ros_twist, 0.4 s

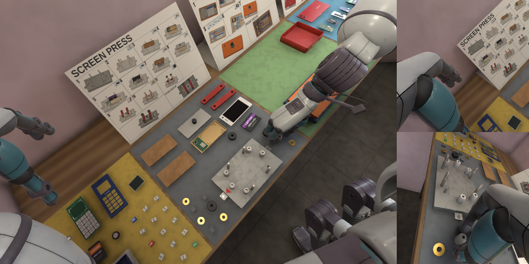R 429 222 23, -1 -1 -100, 9 100 -1, 14, tips 22 34 153, 23 83 155, 9 54 93. L 490 770 326, 0 0 -100, -100 0 0, 119, tips 21 14 152, 30 -130 154, 6 -130 154. Camera 238 543 648, 47 -12 -88, -43 -90 -10

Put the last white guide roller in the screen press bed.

right_twist: {linear: {x: -0.001, y: 0.000, z: 0.000}, angular: {x: 0.00, y: 0.00, z: 0.00}}
right_gripper: {position: 0.002}
right_thumb: {thumb_x: 0.002, thumb_y: 0.020, thumb_z: 0.000}
right_index: {index_x: 0.003, index_y: -0.023, index_z: 0.000}
right_middle: {middle_x: 0.000, middle_y: 0.000, middle_z: 0.000}
left_twist: {linear: {x: 0.000, y: 0.000, z: 0.000}, angular: {x: 0.00, y: 0.00, z: 0.00}}
left_gripper: {position: 0.119}
left_thumb: {thumb_x: 0.000, thumb_y: 0.000, thumb_z: 0.000}
left_index: {index_x: 0.000, index_y: 0.000, index_z: 0.000}
left_middle: {middle_x: 0.000, middle_y: 0.000, middle_z: 0.000}
